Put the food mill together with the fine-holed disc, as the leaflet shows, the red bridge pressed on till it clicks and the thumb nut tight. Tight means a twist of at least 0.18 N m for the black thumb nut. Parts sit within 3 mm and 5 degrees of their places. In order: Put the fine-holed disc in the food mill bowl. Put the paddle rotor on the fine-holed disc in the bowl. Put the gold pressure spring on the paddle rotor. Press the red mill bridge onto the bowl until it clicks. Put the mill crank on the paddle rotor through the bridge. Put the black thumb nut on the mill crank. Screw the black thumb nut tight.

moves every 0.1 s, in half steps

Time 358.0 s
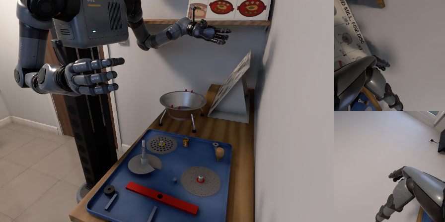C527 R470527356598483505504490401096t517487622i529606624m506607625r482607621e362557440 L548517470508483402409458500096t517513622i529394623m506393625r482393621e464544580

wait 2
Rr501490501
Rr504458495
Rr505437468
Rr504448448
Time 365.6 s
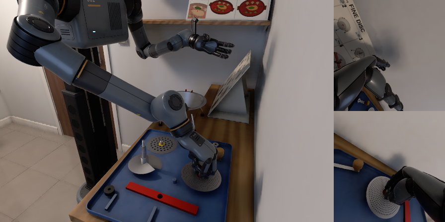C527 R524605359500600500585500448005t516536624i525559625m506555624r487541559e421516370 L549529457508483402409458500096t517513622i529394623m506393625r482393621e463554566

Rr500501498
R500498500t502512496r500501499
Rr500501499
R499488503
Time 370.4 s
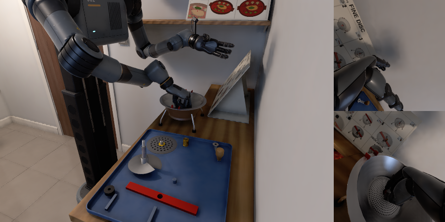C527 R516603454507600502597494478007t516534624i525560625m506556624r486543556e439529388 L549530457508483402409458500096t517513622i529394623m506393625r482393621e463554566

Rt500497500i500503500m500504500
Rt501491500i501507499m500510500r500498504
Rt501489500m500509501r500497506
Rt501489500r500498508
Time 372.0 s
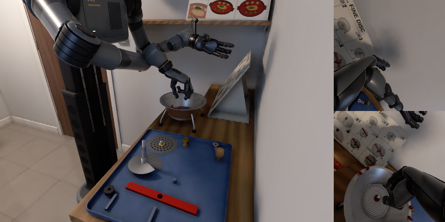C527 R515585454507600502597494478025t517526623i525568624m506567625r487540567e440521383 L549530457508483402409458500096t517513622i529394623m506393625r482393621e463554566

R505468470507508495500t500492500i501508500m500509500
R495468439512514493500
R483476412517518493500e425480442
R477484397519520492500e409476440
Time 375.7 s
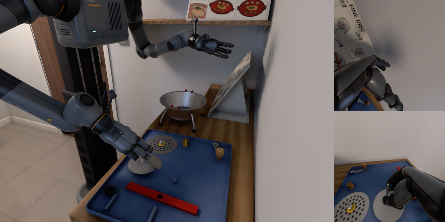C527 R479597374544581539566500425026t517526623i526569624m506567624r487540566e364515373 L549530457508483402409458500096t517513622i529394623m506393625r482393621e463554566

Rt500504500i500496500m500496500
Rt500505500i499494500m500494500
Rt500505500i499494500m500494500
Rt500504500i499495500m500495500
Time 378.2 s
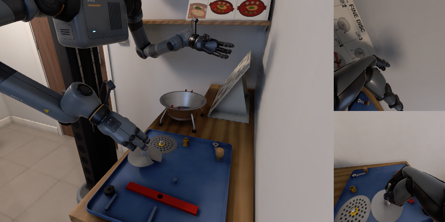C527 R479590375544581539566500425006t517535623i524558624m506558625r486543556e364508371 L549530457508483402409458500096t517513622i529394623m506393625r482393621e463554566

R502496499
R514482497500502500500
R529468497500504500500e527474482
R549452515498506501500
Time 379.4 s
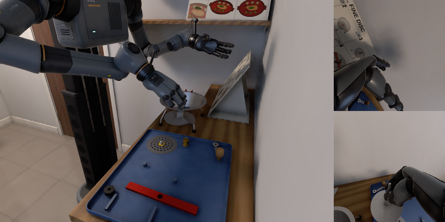C527 R509568400548582530555498416006t517536623i524558624m506558625r486543556e396516365 L549530457508483402409458500096t517513622i529394623m506393625r482393621e463554566

R537474597496508502500e589550528
R533476601496508502500e593548538
R526478602498510501500e592544547
R519482605498510501500e589540554
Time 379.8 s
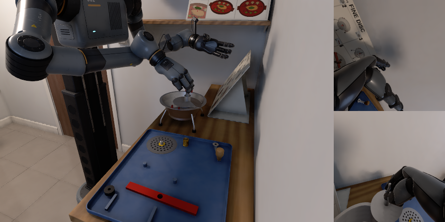C527 R518562425550583524548497412006t517536623i524558624m506558625r486543556e416527373 L549530457508483402409458500096t517513622i529394623m506393625r482393621e463554566

R511486606497508499500e584536563
R502492605497510499500e576536570
R494502597496510502500e566532572
R489510574498506501500e542524556
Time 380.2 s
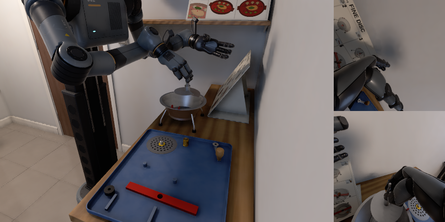C527 R519561448551584518541495409006t517536623i524558624m506558625r486543556e433535388 L549530457508483402409458500096t517513622i529394623m506393625r482393621e463554566

R486516545500504500500
R488516518500504500500
R490512502
R493506499
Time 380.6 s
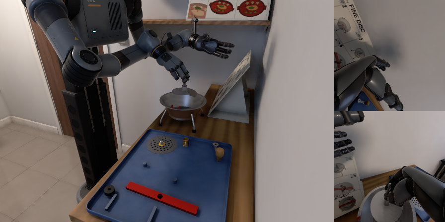C527 R517564454552584517538495408006t517536623i524558624m506558625r486543556e435538393 L549530458508483402409458500096t517513622i529394623m506393625r482393621e463554566

R496502500
hold
hold
hold
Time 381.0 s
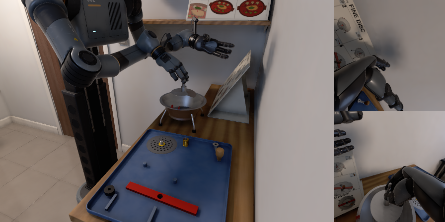C527 R516565454552584517538495408006t517536623i524558624m506558625r486543556e435538393 L549530458508483402409458500096t517513622i529394623m506393625r482393621e463554566

hold
R498520501496500502500
R499544503494500502500t501513496m500491496
R500558504494500502500e500508511
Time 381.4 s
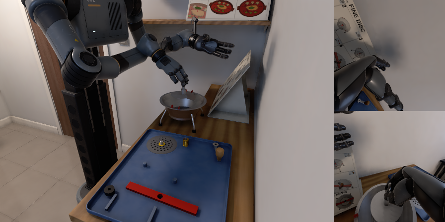C527 R516570454551585515538493408006t517536623i524558624m506558625r486543556e434539394 L549530457508483402409458500096t517513622i529394623m506393625r482393621e463554566

R500564504494500500500e500508511
R499560503496500500500e497510510
R498550501e494510507
R497534499e495506504
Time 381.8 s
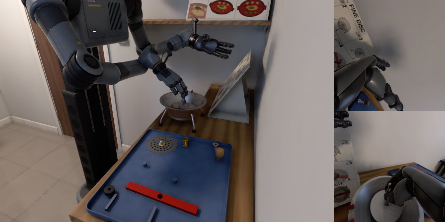C527 R516582454550586512538490408006t517535623i524558624m506558625r486543556e434541396 L549530457508483402409458500096t517513622i529394623m506393625r482393621e463554566

R497522499
R498520501
R500520500
R500512500
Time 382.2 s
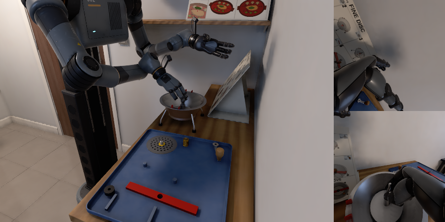C527 R516588454550585512538490408006t517535623i524558624m506557625r486543556e433542397 L549530457508483402409458500096t517513622i529394623m506393625r482393621e463554566

hold
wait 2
Rt501510497i500496499m500493497
Rt500503499i500499499m500498499
Rt500499500i500501500m500501500
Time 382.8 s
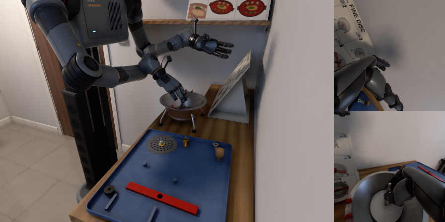C527 R516588454550585512538490408007t517535623i525558624m506558625r486543556e433542397 L549530458508483402409458500096t517513622i529394623m506393625r482393621e463554566

Rt500499500i500501500
Rt500498500i500502500m500502500
R500502500t500498500i500503500m500503500
Rt500494500i501506500m500508500r500499502
Rt500490500i501510500m500511500r500499505
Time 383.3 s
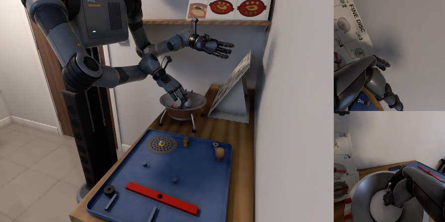C527 R516589454550586512538490408017t517530623i525563624m506564625r487542557e433542397 L549530457508483402409458500096t517513622i529394623m506393625r482393621e463554566

Rt499492500r500497506
Rr500498506
Rr500499505
Rr500500504
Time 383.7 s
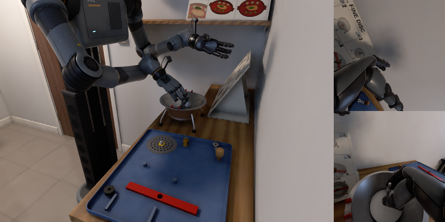C527 R516589454550585512538490408031t517523623i526570624m506571625r487540564e433542397 L549530457508483402409458500096t517513622i529394623m506393625r482393621e463554566

R499498498
R495488498
R486474497
R476462495
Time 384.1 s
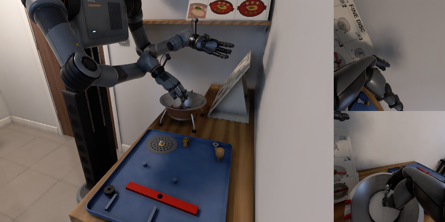C527 R514585454550585512538490408031t517523623i526570624m506571625r487540566e432542396 L549530457508483402409458500096t517513622i529394623m506393625r482393621e463554566

R473454492e494488479
R475458493
R483472496
R493486499
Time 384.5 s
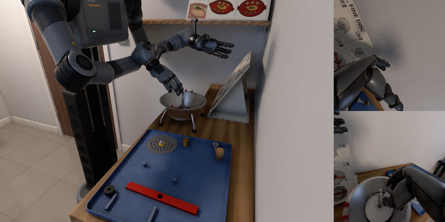C527 R510577452551585512538490408031t516523623i526570624m506571625r487540566e431540392 L549530457508483402409458500096t517513622i529394623m506393625r482393621e463554566

hold
hold
hold
R503496481498494505500t500497500i500504500m500503499
R509492458493486509500t500492500i501508500m500508499
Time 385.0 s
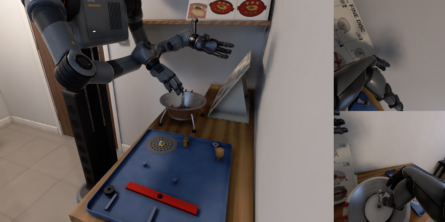C527 R510576451549586512540490409032t516523623i526571624m506571625r487540566e430539391 L549530458508483402409458500096t517513622i529394623m506393625r482393621e463554566

R513490430489476515500m500507500e483450438
R518490411489470520500e475430424
R520494401487468521500e469426429
R520502401487466521500e464428439
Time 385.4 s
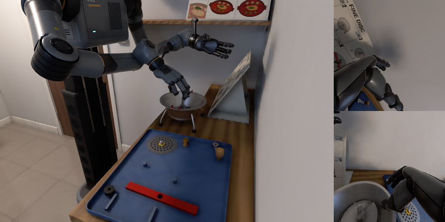C527 R513575433534593512560489420046t516515623i526578624m506578625r487540566e425526376 L549530457508483402409458500096t517513622i529394623m506393625r482393621e463554566

R521512403485466521500e467434451
R520524406485466521500e474442463
R517544415486466523500e486458477
R515560427487466521500e498474490
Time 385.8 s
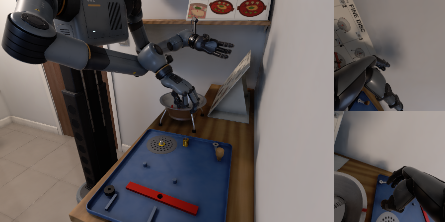C527 R517581412514599508580493440047t516515623i526578624m506578625r487540566e420514368 L549530457508483402409458500096t517513622i529394623m506393625r482393621e463554566

R511566448488470518500e508490499
R506562472489476515500e516504507
R503546490493484509500e514508507
R501528497496492506500
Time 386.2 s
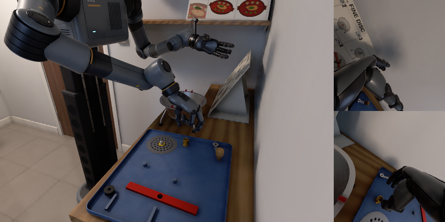C527 R518593404502600502590499456047t516515623i526578624m506578625r487540566e422513369 L549530457508483402409458500096t517513622i529394623m506393625r482393621e463554566

R498516501497496503500
R498508501
R500504500500498500500
hold
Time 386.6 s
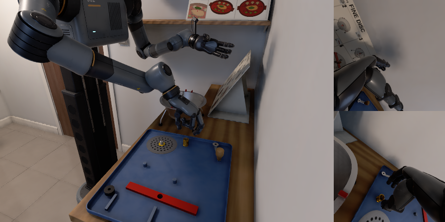C527 R518596404500600500591500459047t516515623i526578624m506578625r487540566e423514369 L549530457508483402409458500096t517513622i529394623m506393625r482393621e463554566

hold
hold
R496516502
R494534500t500503500i500498500m500497500
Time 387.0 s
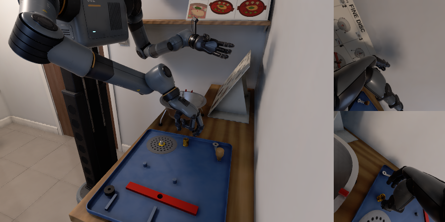C527 R518599404500600500591500459046t516515623i526578624m506578625r487540566e423515370 L549530458508483402409458500096t517513622i529394623m506393625r482393621e463554566

R495542498i500499500m500499500
R495544498t501508499i500497500m500497499r500500499
R497538499t500503500i500497500m500497500r500500501e505518511
R498530501t500504500m500497500r500500499e506512509
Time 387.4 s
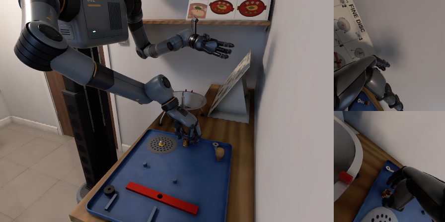C527 R517608404500600500591500459037t517521623i526575624m506574624r487540566e423520372 L549529457508483402409458500096t517513622i529394623m506393625r482393621e463554566

R501514502t500499501m500499501r500500501
R498504501t500503500i500499500m500499500r500500499
Rt500499500m500500501r500500501
Rt500502500i500498500m500497500
Rt500506500i499493500m500492500
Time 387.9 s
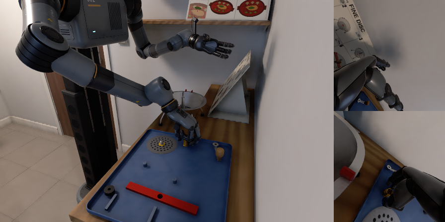C527 R517609404500600500591500459034t517522623i526573624m506572625r487540567e424521373 L549530457508483402409458500096t517513622i529394623m506393625r482393621e463554566

Rt500510500i499489500m500489499
Rt500506500i499490500m500494499
Rt500503500i500496500m500495500
Rm500500501
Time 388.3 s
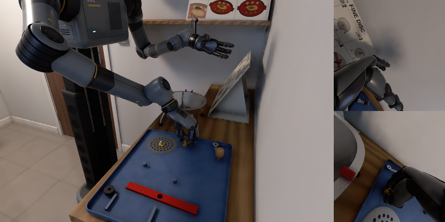C527 R517609404500600500591500459018t517529624i525563625m506564625r487540567e423521373 L549530457508483402409458500096t517513622i529394623m506393625r482393621e463554566

Rt500504499i500499500m500498500r500500499
Rt501507498i500497499m500497498r500500497
hold
Rt501508498i500495499m500495498r500500497
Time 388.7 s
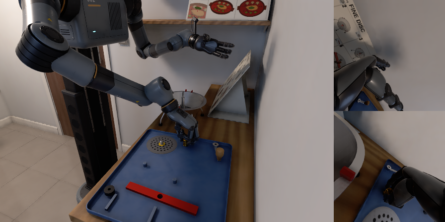C527 R517609404500600500591500459015t517531623i525563624m506563624r487540564e423521373 L549530457508483402409458500096t517513622i529394623m506393625r482393621e463554566

Rt500509498i500495499m500494498r500500497
Rr500500497
Rr500500497
R500498500r500500497
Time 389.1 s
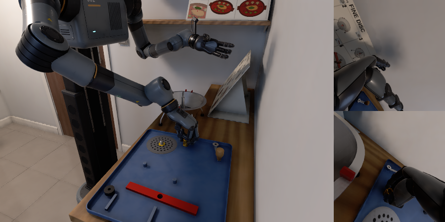C527 R517609404500600500591500459014t517531623i525562624m506562624r487540561e423521373 L549530457508483402409458500096t517513622i529394623m506393625r482393621e463554566

R500490500t501509498
R500480500r500501497
R500474500
R500472500
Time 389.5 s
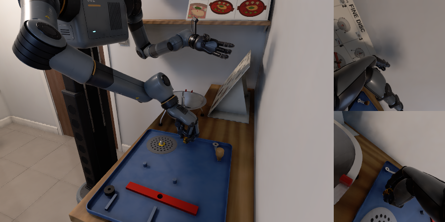C527 R517604404500600500591500459014t517531623i525562624m506563624r487541557e423519371 L549530457508483402409458500096t517513622i529394623m506393625r482393621e463554566

R500482500t501508498r500501499
hold
Rt501507498i500497499m500496499r500501499
hold
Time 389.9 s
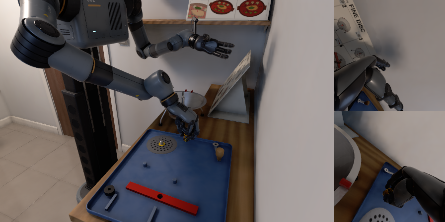C527 R517603404500600500591500459015t517531623i525562624m506563624r487542557e423518371 L549530457508483402409458500096t517513622i529394623m506393625r482393621e463554566

R501496502r500501500
R502480504500498500500
R500458506500496500500
R500434522500492500500e503460486
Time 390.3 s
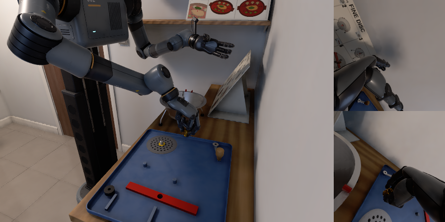C527 R517598405500600500592500461015t517531623i525562624m506563625r486543557e422515370 L549530457508483402409458500096t517513622i529394623m506393625r482393621e463554566

R500420541500488500500e510452487
R499418561500486500500t501508498i500496499m500495498
R499426572499486503500t501509498i500495499m500494498
R499438582499488503500t501510497
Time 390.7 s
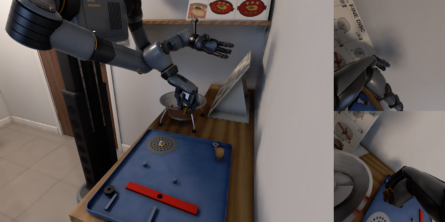C527 R517579419500600500596500471014t517531623i525562624m506562624r486543557e425507368 L549530457508483402409458500096t517513622i529394623m506393625r482393621e463554566

R500446591500488500500t501511496m500493497
R499456593500486500500t501510497m500494497e546494522
R500462595500486500500t501509498e553492528
R498472596500488500500t501510497e556500536
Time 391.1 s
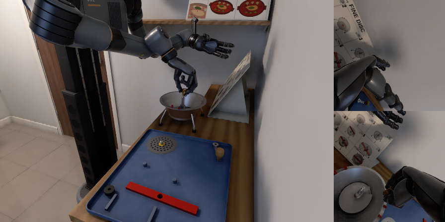C527 R517571438500600500598500479014t517531623i525562625m506562624r486543557e435505373 L549529457508483402409458500096t517513622i529394623m506393625r482393621e463554566

R498482591500488500500t501512497i500495498m500494498
R498494570500490500500
R499502546500494500500t501511497
R500508526t501509498i500496499
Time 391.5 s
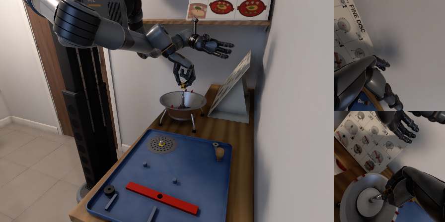C527 R516569453500600499599500486014t517532623i525562624m506562624r486543557e444507380 L549530458508483402409458500096t517513622i529394623m506393625r482393621e463554566

R500508511t500506498i500497499m500495498
R499506503500498500500
R499504503m500496498
Rt501508498
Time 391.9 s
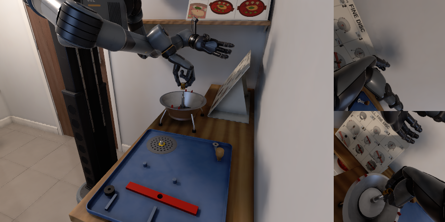C527 R516571455500600499599500487015t517531623i525561624m506562624r486543557e445509381 L549530457508483402409458500096t517513622i529394623m506393625r482393621e463554566

Rt501509498m500495498
hold
hold
R500510500
R499522503501500497500
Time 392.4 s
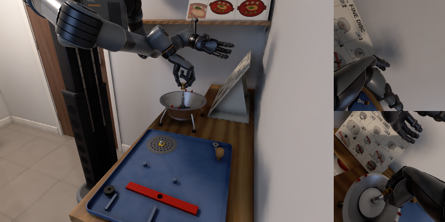C527 R516571455500600499599500487014t517531623i525562624m506562624r486543557e445509381 L549530457508483402409458500096t517513622i529394623m506393625r482393621e463554566

R499530503
R500534500e500512504
R500530500
R500522500
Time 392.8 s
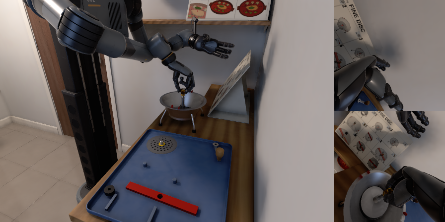C527 R516578456501600500599499487014t517531623i525562624m506562624r486543557e444512382 L549530457508483402409458500096t517513622i529394623m506393625r482393621e463554566

R500518500
R500516500
hold
hold
